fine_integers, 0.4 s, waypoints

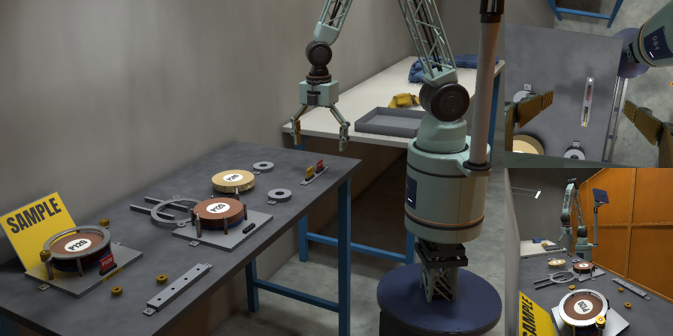R 484 25 953, 1 2 -100, -82 57 0, 168. Base. Camera 736 1901 1619, 0 -93 -36, -100 2 -6
48401,2495,95304,-14477,27684,196,16835,0,0,0

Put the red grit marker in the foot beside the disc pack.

48420,2491,94620,-14624,27763,6,16835,-3,2,-1
